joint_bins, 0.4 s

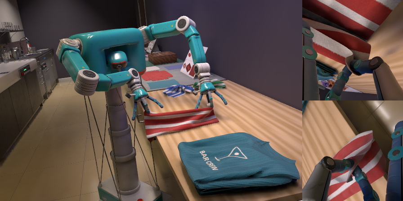R joints 61 31 -85 119 27 -98 -45, 402 -100 906, 58 -9 -81, -66 53 -53, 0, tips 0 -6 120, 83 0 119, 0 2 118, -75 0 122. L joints 98 31 -141 78 -37 0 159, 598 176 885, 44 -31 -84, -56 64 -53, 0, tips 0 3 118, 83 0 119, 0 -5 120, -75 0 122. Torso joints 521. Base. Camera 1358 -986 1357, -69 66 -29, 71 70 -11

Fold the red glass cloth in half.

123 120 113 125 113 125 131 0 128 128 128 128 128 128 128 128 128 128 128 128 124 136 124 152 184 99 78 0 128 128 128 128 128 128 128 128 128 128 128 128 127 128 128 128
